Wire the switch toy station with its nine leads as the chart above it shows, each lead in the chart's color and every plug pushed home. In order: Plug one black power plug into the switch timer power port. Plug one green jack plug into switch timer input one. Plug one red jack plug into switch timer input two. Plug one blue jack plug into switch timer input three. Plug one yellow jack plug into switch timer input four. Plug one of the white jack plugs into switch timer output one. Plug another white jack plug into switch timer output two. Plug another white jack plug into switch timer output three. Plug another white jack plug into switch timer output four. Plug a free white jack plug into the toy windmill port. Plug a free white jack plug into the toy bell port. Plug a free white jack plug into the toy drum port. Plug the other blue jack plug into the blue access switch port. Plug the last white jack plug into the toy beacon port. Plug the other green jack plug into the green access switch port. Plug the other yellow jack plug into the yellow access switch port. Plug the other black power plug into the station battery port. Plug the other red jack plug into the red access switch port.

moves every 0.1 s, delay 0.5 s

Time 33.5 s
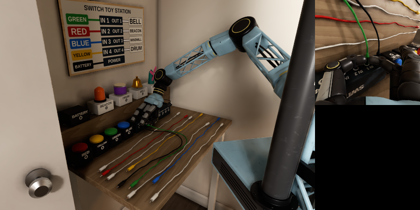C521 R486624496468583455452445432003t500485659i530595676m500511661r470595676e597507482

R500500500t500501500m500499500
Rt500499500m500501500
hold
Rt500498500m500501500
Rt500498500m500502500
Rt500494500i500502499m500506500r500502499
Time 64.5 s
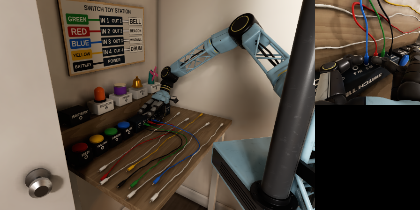C521 R496623509469584456451446432019t500477658i530619661m500520661r470620661e597504480

R528473487504516497500r500500499
R530477490504519497500
R530485499503519496500r500501499
R529491508503519496500
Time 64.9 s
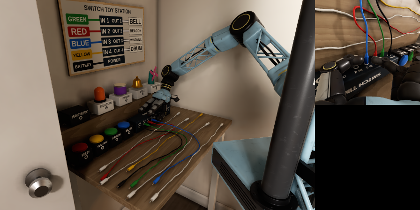C521 R499620509469585458449448431018t500478658i530624657m500519660r470624657e599498477

R527495513503519495500r500503497
R528497516503519495500r500504496
R527498517503519495500
R527499517503519494500
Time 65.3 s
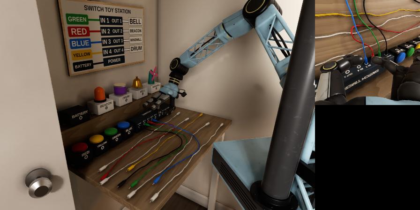C521 R510611506465589470433454442018t500478658i530624657m500519660r470621661e608480466

R527499517503519494500
R526499518503519494500
R527499518502519494500
R527498518501519493500
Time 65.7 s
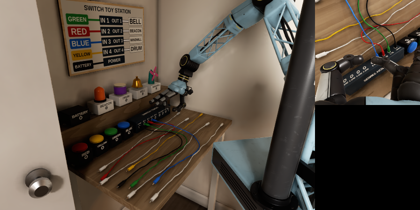C521 R520609511465592482418460458018t500478658i530624657m500519660r470621660e609473460

R527499518501519493500
R527500519501519493500
R528501519500519493500
R528501520500519493500
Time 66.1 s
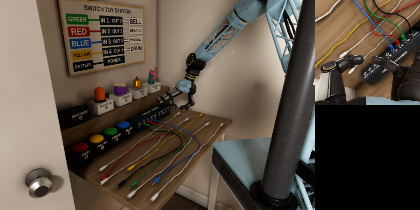C521 R533609519469595496406469484018t500478658i530625657m500519660r470621660e607466452

R529501520500519493500
R530503521499519494500
R531506522498519494500
R533508523498519494500
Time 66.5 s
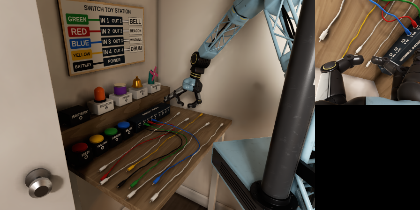C521 R543608526477597503403477507018t500478658i530625657m500519660r470621660e603463450

R531509522498517494500
R524507518499513495500
R516505512499508497500
R508502505500504498500
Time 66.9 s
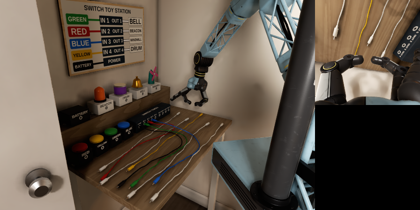C521 R555609534487599507407486534018t500478658i530625657m500519660r470621660e597464450

hold
hold
hold
R500503500
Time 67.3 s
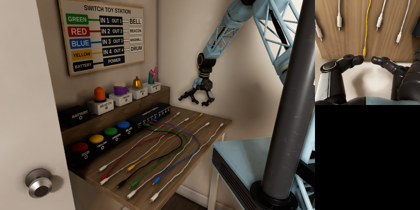C521 R568613544497600505418494557018t500478658i530625657m500519660r470621660e594469455

R500507500
R500514500
R500520500
R500524500
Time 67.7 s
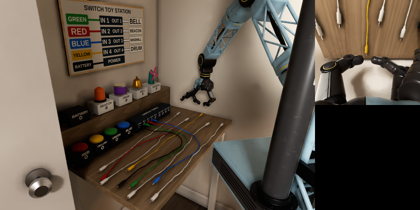C521 R569613544498600506419495559018t500478658i530625657m500519660r470621660e593469455

R500525501
R500524501
R500521500
R500517500
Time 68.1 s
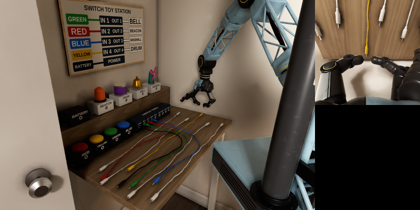C521 R569616544498600506419495558018t500478658i530625657m500519660r470621660e593470456

R500513500
R500509500
R500505500
hold
